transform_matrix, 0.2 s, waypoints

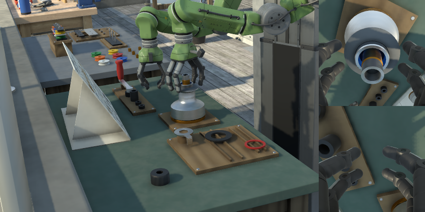R 403 -261 78, 0 0 -100, -80 60 0, 30, tips 18 -23 146, 18 23 146, -18 23 146, -18 -22 146. L 433 -26 133, 1 0 -100, 100 4 1, 84, tips 19 50 147, 18 -50 147, -18 -50 147, -18 50 147. Base. Camera 1526 1302 686, -56 -76 -34, -79 61 -7
right matrix: -0.595 -0.804 0.001 0.403 -0.804 0.595 -0.002 -0.261 0.001 -0.001 -1.000 0.078; gripper: 0.030; thumb: 0.018 -0.023 0.146; index: 0.018 0.023 0.146; middle: -0.018 0.023 0.146; ring: -0.018 -0.022 0.146
left matrix: -0.037 0.999 0.005 0.433 0.999 0.037 -0.002 -0.026 -0.002 0.005 -1.000 0.133; gripper: 0.084; thumb: 0.019 0.050 0.147; index: 0.018 -0.050 0.147; middle: -0.018 -0.050 0.147; ring: -0.018 0.050 0.147
base: 0.000 0.000 0.000

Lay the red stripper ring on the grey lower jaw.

right index: 0.018 0.023 0.147; ring: -0.018 -0.023 0.146
left matrix: -0.037 0.999 0.005 0.433 0.999 0.037 -0.002 -0.026 -0.002 0.004 -1.000 0.147; gripper: 0.083; thumb: 0.019 0.048 0.147; index: 0.018 -0.049 0.147; middle: -0.018 -0.049 0.147
